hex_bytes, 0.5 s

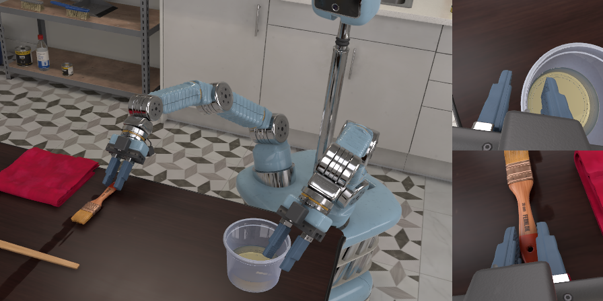R -244 807 1161, -29 63 -72, -92 0 38, 23. L 147 739 827, -50 75 -44, -66 0 75, 37. Camera 1625, 3 51 86, 100 -6 0

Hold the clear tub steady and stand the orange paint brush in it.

94B57E55F93F77CAF1D2B7FE7FD8007FF7FE7FFAC0
